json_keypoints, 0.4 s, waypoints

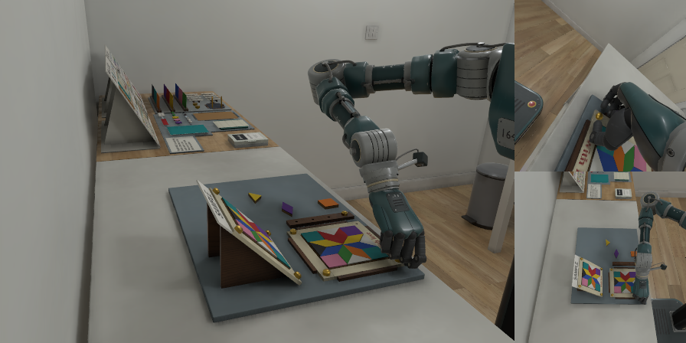R 342 3 838, 0 0 -100, 1 100 0, 15, tips 18 26 107, 18 68 108, 7 44 71, -10 41 62, -21 39 56. Base. Camera 831 564 1287, -31 -88 -37, -95 33 2
{"arm": {"points": [342.7, 3.2, 958.5, 342.2, -14.1, 838.5, 342.5, 20.7, 838.5], "thumb": [17.6, 26.1, 106.5], "index": [17.6, 67.6, 107.6], "middle": [6.6, 44.2, 71.1], "ring": [-9.7, 41.1, 61.6], "little": [-21.2, 39.1, 56.4]}, "base": [0.0, 0.0, 0.000]}

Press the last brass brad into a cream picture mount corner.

{"arm": {"points": [344.5, -37.2, 981.6, 344.1, -53.9, 861.6, 344.3, -20.3, 861.7], "index": [17.6, 66.6, 107.5], "middle": [6.6, 44.1, 73.4], "ring": [-9.7, 39.6, 65.4], "little": [-21.4, 38.8, 59.5]}, "base": [0.0, -0.1, 0.000]}
